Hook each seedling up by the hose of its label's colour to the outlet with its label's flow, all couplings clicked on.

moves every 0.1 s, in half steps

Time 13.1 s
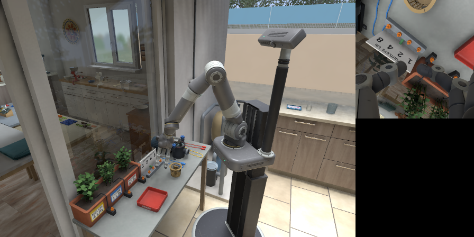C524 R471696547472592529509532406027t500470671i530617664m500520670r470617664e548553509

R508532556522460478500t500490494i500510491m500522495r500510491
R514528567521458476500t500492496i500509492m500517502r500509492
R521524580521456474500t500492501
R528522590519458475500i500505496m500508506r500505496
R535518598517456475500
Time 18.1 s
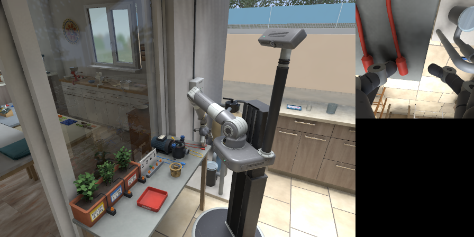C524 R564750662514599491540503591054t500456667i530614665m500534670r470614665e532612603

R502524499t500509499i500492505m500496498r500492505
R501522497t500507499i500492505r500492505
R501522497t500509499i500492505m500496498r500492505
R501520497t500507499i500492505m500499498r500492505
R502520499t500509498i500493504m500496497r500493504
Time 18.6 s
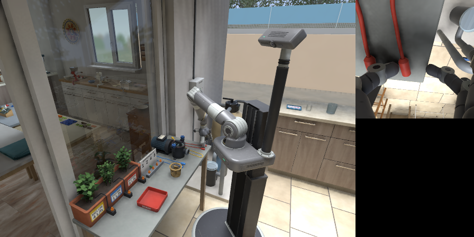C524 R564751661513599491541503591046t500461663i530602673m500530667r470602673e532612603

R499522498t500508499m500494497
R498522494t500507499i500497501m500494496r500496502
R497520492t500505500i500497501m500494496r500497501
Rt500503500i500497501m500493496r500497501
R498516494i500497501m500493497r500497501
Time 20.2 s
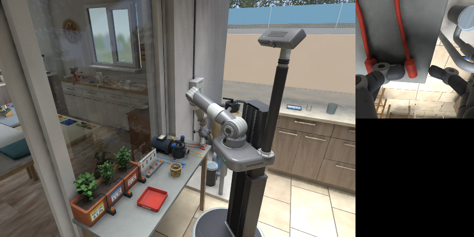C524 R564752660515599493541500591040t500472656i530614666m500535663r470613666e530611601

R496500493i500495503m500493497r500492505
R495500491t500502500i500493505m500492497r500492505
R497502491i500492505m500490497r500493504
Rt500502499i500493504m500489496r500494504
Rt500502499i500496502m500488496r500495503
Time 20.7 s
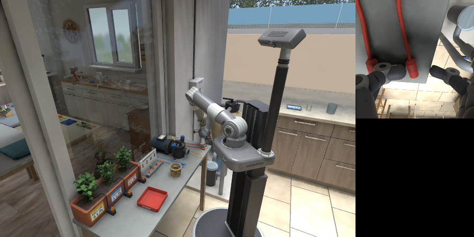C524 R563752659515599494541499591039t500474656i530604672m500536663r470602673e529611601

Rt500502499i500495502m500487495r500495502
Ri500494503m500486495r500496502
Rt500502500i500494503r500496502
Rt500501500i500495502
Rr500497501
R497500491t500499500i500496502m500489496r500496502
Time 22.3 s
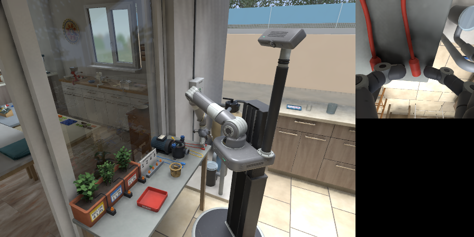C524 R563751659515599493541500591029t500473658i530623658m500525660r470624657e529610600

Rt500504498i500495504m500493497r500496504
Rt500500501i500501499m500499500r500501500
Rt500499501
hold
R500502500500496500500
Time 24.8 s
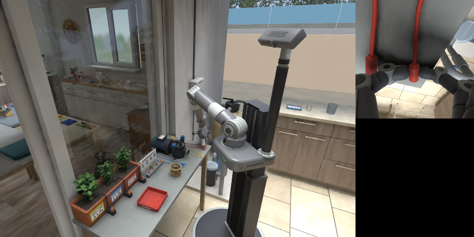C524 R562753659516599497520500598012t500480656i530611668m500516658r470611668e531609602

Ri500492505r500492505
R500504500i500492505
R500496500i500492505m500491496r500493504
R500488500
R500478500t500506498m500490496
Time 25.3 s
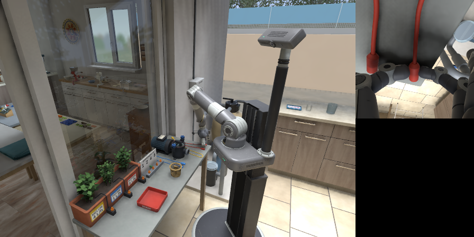C524 R562751660516599496520500598012t500480657i530600675m500516659r470601674e531608601

R497476499t500504499m500493498r500497501
Rt500503499m500496498
R500496500i500501499m500495498r500498500
Rr500498501
Rr500499500
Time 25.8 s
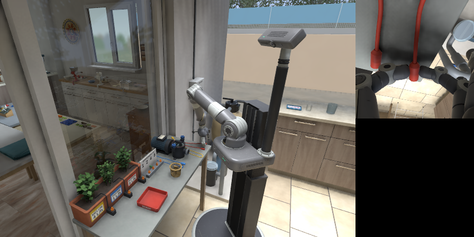C524 R562749659516599496520500598013t500480657i530600674m500516660r470597675e531606600

R500500500t500505498m500492496r500502499
Rt500508496i500501499m500486492r500504498
Rt500511494i500499500m500481489r500502499
Rt500511494i500497501r500499501
Rt500512494i500496502m500481489r500497502
Rr500496502
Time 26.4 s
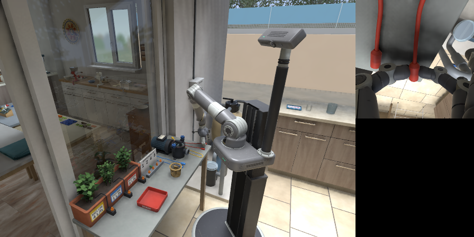C524 R562749659516599496520500598011t500481657i530597675m500515659r470598675e531606600

hold
R500498500
R500496500
R500490500
R502480499
R503472497502502499500i500499500r500499500
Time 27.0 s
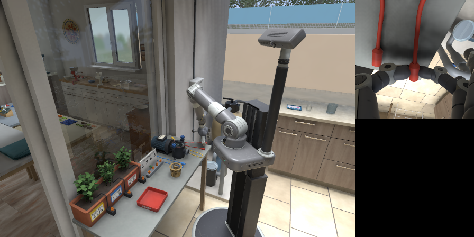C524 R562746660516599497520500598011t500481657i530596676m500515659r470595676e531604599

R501466489504510501500
R499460484509520501500
R499454479514526504500t500513493m500478487
R497452478519530506500t500516492m500475484
R496452476521534506500t500518489m500471480
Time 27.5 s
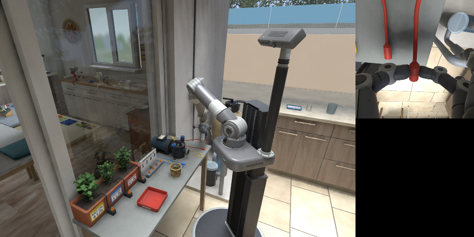C524 R562735655513599505539490592011t500481657i530595676m500515659r470594676e531592591

R489456474523538507500t500520488m500468477
R482458472524538509500t500522485m500465473
R477456470527538510500t500524485m500463471
R469456470528540509500
R456456470529540511500t500523485
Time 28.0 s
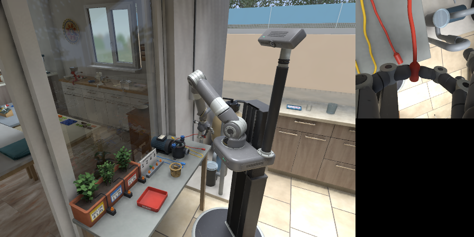C524 R556722648510596525570475566010t500482657i530595676m500515659r470594676e531576575

R446454472530540513500
R440454472530538515500
R432454472531536517500
R425456472531536517500e490476425
R417462467529532518500e466494412
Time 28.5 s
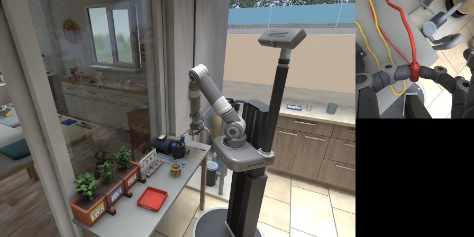C524 R539709641510587549592474528010t500482657i530595676m500515659r470594676e531565556

R411472456529528516500e462502413
R413480447525524513500e470506424
R418490437523518511500e474508431
R421498428520512510500
R422504419518508509500
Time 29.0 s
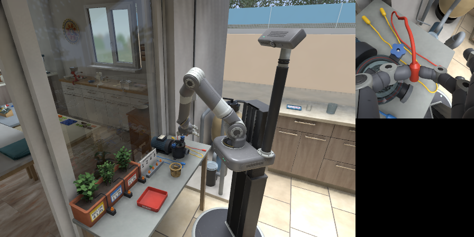C524 R516705625511575565599483503010t500482657i530595676m500515659r470594676e524566535

R424508418517504507500
R425510422517500507500
R423510427517498507500m500464471
R419510430518496509500t500520487i500499501m500466475r500499501e472540423
R415512436516492509500t500517490i500496502m500470480r500496502
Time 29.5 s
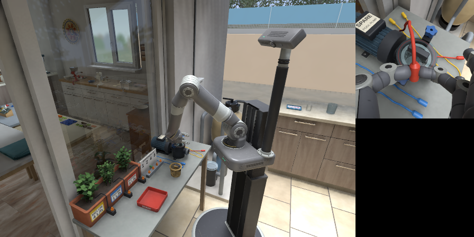C524 R494707604506564577600491500010t500482657i530595676m500515659r470594676e516574516

R416514440516490509500t500514492i500492503m500475484r500492503
R421516447518492509500t500511494i500494502m500479487r500494502
R423520452518492509500t500510495i500499500m500481489r500499500
R426522464518490509500i500503499r500504499
R437524475518490509500t500511494i500504499r500505498
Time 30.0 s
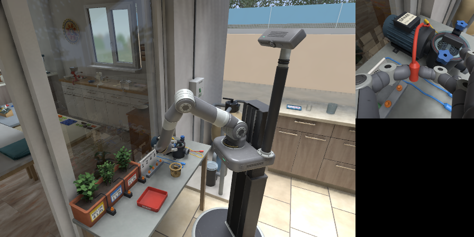C524 R472711590495551586600498507011t500481657i530590678m500515659r470589678e509589500

R453526484520492508500t500512494i500504499m500480488r500504498
R466532493519494506500t500511494m500481489
R480536496520494504500t500512493m500480487
R492540501519494500500t500511494m500481489r500501500
R501542504517494501500t500512493i500501499m500480487
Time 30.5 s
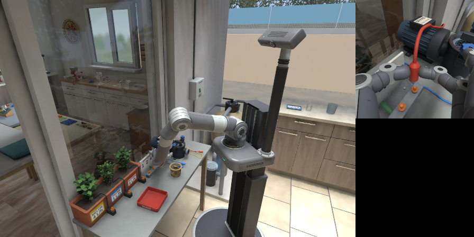C524 R463720588488534593599500513011t500481657i530594677m500515660r470594676e503609489

R506540506517496501500t500511494m500481488
R506534506516496499500
R504526507515496501500
R500518506512498504500
R497512505510498505500
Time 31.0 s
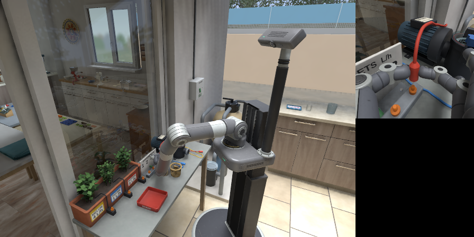C524 R464729590485520597599500515011t500481657i530594676m500515659r470594677e501628483

hold
hold
hold
R501500502
R501504502502502499500
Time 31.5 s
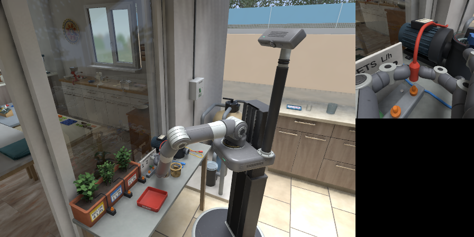C524 R464729590484518597599501516011t500481657i530594676m500515659r470594677e501630483

R501518504506502500500
R501528504508500499500
R503528501506500500500
R502522499
R500518500
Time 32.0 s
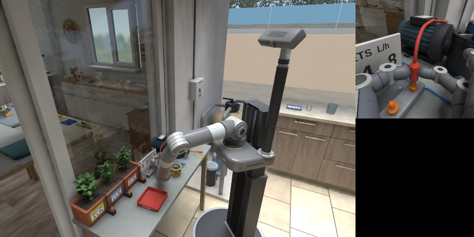C524 R464735591485513598599500515011t500481657i530595676m500515659r470594677e501639483

R500516500
R500516500
R500518500t500512494m500480488
R500524500t500514492m500477485r500501500
R501526502t500517490m500473481
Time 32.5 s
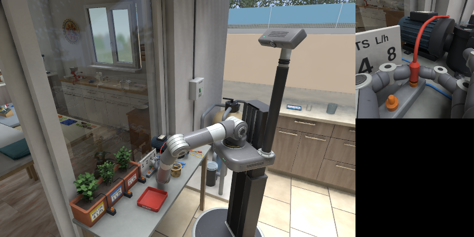C524 R464738591485513598599501515010t500481657i530595676m500515659r470594676e500643483

R500530500t500519488m500470479
R500534500t500521487m500467476
Rt500523485m500464473
R500526500499498496500
Rt500523485
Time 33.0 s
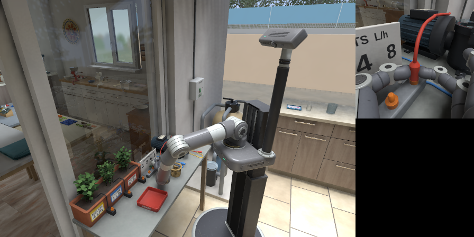C524 R464740591485513598599501515010t500482656i530595676m500515658r470595676e500644484

Rm500464473
R500524500
R500518500
R500510500
R501504502
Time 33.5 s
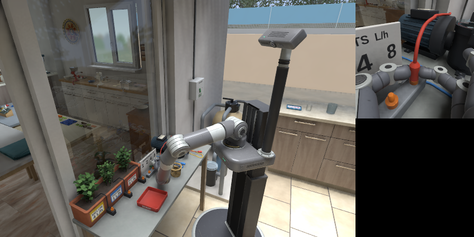C524 R464739591485514598599500515010t500482656i530595676m500515659r470595676e500643484

R501500502
hold
R501498502
hold
Rt500522486i500499501m500466475r500499500
Rt500523485m500464473
hold
Rt500516491i500500499m500474484
Rt500504498i500501500m500493497
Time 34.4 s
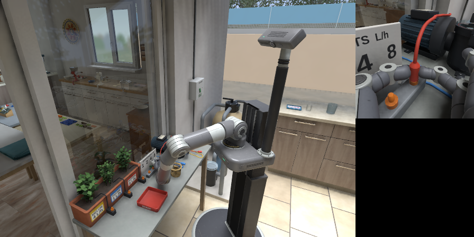C524 R464739591485513598599500516010t500482657i530593677m500515659r470594677e501643483

Rt500499500m500500501
Rt500498500m500501500
Rt500497500i500499500m500502500
Rt500495500i500503498m500505500r500504498
Rt500495500i500515492m500506500r500515492
Ri500517491r500517491
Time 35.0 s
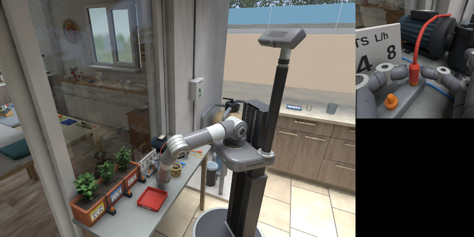C524 R464739591485513598599500516021t500476657i530600674m500521660r470599674e501643483

Rt500499501i500516490r500516490
Ri500514490m500500501r500515489
R499500498t500499501i500512490m500501501r500513490
R501494496i500509493m500501500
R502486493r500505496e497484499
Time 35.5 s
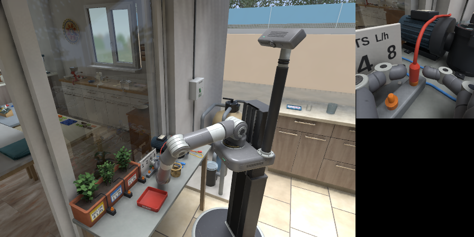C524 R464739591485513598599500516026t500474658i530622659m500523660r470622659e501643483

R501474489
R499458485
R497440480
R497428478
R495416479
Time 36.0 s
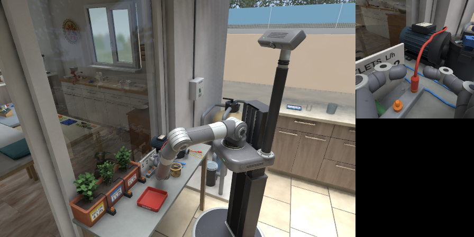C524 R464725586484513598599500516027t500474658i530624657m500524660r470625657e503629480

R493414479
R497422484497498499500
R506438494492496496500
R525462513483492487500
R543480534473490477500
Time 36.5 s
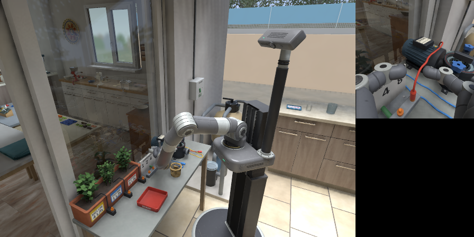C524 R465707584481522596598496520027t500474658i530624657m500524660r470625657e510607479

R559492556465490472500e512394568
R570496571458490470500e512390593
R574498583454492471500e521390613
R576494586453492474500e533396628
R574490583452488476500e545404633
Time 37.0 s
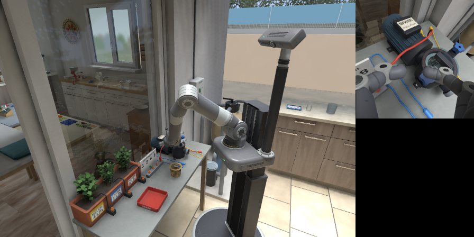C524 R484706603484560578592480534027t500474658i530624657m500524660r470625657e515578505

R574488576454486477500
R577490567461486479500
R578490556468484481500
R580492549470480481500
R586496543471476478500
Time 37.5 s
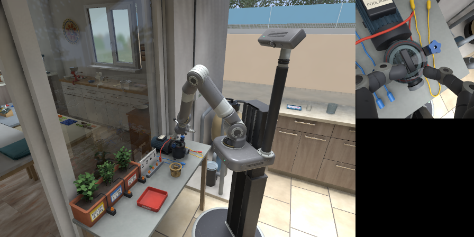C524 R506704620489586550580478555027t500474658i530624657m500524660r470625657e531561536

R588502536473474477500e544482568
R592512528473470475500e528496564
R592526524472466474500e514508567
R584544518471462472500e495526573
R572560514471462472500e479542575
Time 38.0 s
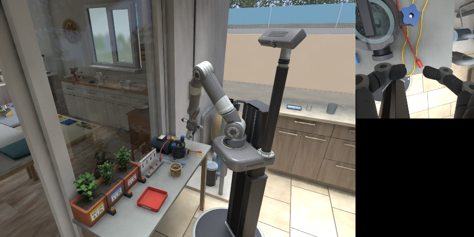C524 R531710627500597524553479582027t500474658i530624657m500524660r470625657e538561556

R560570514472460474500e469556578
R549574515473460477500
R541572516477464482500
R534564518480468486500
R524546515484472491500
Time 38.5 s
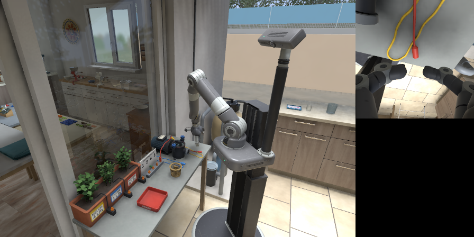C524 R545730631516599503516495599027t500474658i530624657m500524660r470625657e531577577

R514528510489478498500
R508512506494488500500
hold
hold
hold
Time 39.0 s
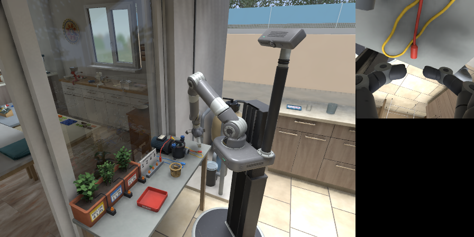C524 R547734632517598499505500600027t500474658i530624657m500524660r470625657e532581582

hold
R502516499
R502534499501500502500
R503552501501498504500
R504562501501498504500
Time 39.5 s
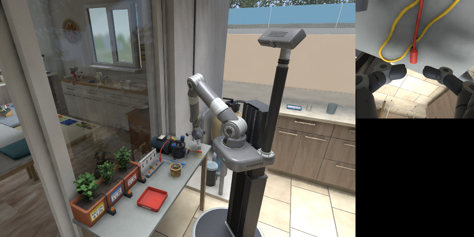C524 R547740632516599499505500600027t500474658i530624657m500524660r470625657e532585586

R506556498
R504542501501500502500
R504528507
R505514515
R506506523
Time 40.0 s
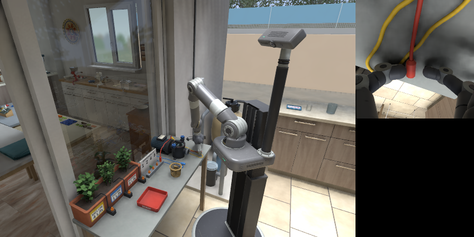C524 R548751634515599499505500600027t500474658i530624657m500524660r470625657e532593593

R506502532
R508500535
R507500533
R506500525
R504500518
